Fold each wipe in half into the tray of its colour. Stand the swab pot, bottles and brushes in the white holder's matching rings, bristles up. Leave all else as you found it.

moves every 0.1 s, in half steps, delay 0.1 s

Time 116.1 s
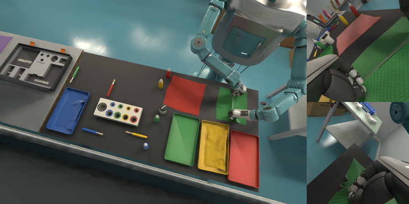C567 R651743370500600500597500475000t515535623i520548624m505548624e577685423 L639743327500600500597500474000t518456621i521438623m504452625e719695359

Rt502515495i500490496m500495498
R497506499m500494498 Lm501507497
Rt502516495 Lt499491497i500503500
Li500503499
Lm500508497
Ri497490496m501494497 Lt499490496i499504499
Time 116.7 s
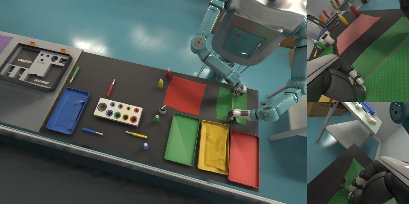C567 R651743369500600500597500475000t516536623i523547624m504547625e577685423 L639743326500600500597500474000t518455622i521439624m505452625e719695359

hold
Rt501516494 L501506497
R498508501t502518494i498489495m500494497 Lt499489496i500504499
hold
hold
Li500505498
Lt499489495
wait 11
R497506499 L501504497
R497502499 L501500497
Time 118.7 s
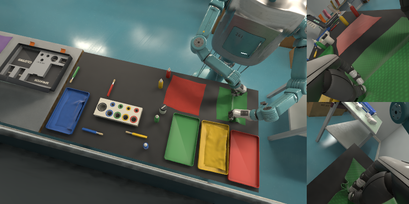C567 R651743370500600499597500475000t515536624i521546624m505546625e577685423 L639743327500600500597500474000t518454622i521439624m503454625e719695359

R497494499 L502492499
R497488499 L500486500
R499480498 L500478500m502505497
R499474498 L500474500
R499470498 L500472500
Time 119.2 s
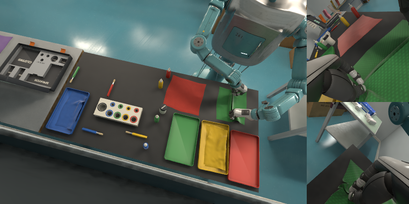C567 R650740369500600500597500475000t515536624i521546624m505546625e577684423 L639740327500600500597500475000t518453622i521439623m504454625e720695358

R499470498 L500472500
R500476500 L500476500
R500484500 L501484502
R500492500 L501492502
L500498500
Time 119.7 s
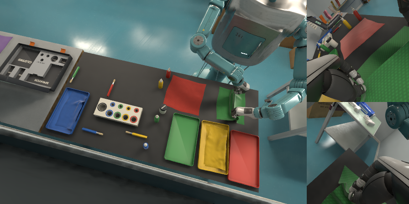C567 R650734369500600500597500475000t515536624i521546624m505546625e575681422 L639734327500600500597500475000t518453622i521439623m504454625e720692357

hold
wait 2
R500504500 L500504500
R500510500 L500510500
R500516500 L500516500
R499516498 L501518502
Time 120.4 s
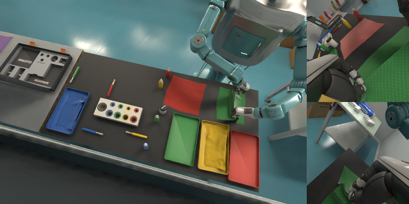C567 R650735369500600500597500475000t515536624i521546624m505546625e576682422 L639735327500600500597500475000t518453622i521439623m504454625e720693357

R499504498 L501506502
R500488500 L499488503
R500472500 L500470500
R500462500e491474493 L500462500
R500454500 L500454500
